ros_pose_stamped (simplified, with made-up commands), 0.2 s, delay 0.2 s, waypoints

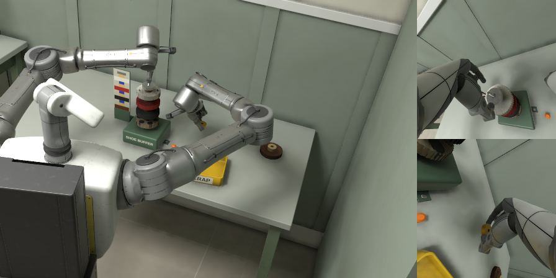R 688 -355 829, 7 -47 -88, 99 15 0, 16, tips 16 29 123, 18 72 123, 7 49 67, -11 47 60. L 686 -141 1027, 0 0 -100, -98 -20 0, 37, tips 13 -14 127, 16 -88 129, 7 -47 80, -11 -44 71. Base. Camera -850 -347 1929, 80 -2 -60, 5 -99 10
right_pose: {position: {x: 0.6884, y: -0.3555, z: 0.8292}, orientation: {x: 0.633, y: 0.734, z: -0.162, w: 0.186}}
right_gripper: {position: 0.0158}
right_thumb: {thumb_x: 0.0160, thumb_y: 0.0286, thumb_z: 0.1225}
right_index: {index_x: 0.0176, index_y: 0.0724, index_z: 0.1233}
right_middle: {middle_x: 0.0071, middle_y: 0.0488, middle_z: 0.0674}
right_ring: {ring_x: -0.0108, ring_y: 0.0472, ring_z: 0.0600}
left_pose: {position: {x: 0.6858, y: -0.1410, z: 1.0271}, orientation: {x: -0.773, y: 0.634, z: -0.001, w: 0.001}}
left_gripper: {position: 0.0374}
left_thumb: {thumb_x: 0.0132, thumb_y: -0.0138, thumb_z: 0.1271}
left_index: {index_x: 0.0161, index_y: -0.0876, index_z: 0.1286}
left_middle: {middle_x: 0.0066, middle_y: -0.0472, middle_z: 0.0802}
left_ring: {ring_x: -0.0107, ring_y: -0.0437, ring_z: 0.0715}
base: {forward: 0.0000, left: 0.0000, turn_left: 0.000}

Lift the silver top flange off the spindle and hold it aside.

right_pose: {position: {x: 0.6892, y: -0.3765, z: 0.7931}, orientation: {x: 0.649, y: 0.720, z: -0.166, w: 0.181}}
right_gripper: {position: 0.0012}
right_thumb: {thumb_x: 0.0180, thumb_y: 0.0490, thumb_z: 0.1155}
right_index: {index_x: 0.0209, index_y: 0.0540, index_z: 0.1154}
right_middle: {middle_x: 0.0071, middle_y: 0.0481, middle_z: 0.0681}
right_ring: {ring_x: -0.0108, ring_y: 0.0466, ring_z: 0.0600}
left_pose: {position: {x: 0.6862, y: -0.1402, z: 1.0276}, orientation: {x: -0.772, y: 0.636, z: -0.001, w: -0.002}}
left_gripper: {position: 0.0377}
left_thumb: {thumb_x: 0.0135, thumb_y: -0.0135, thumb_z: 0.1270}
left_index: {index_x: 0.0160, index_y: -0.0878, index_z: 0.1286}
left_middle: {middle_x: 0.0066, middle_y: -0.0473, middle_z: 0.0803}
left_ring: {ring_x: -0.0108, ring_y: -0.0438, ring_z: 0.0715}
base: {forward: 0.0001, left: 0.0000, turn_left: 0.000}
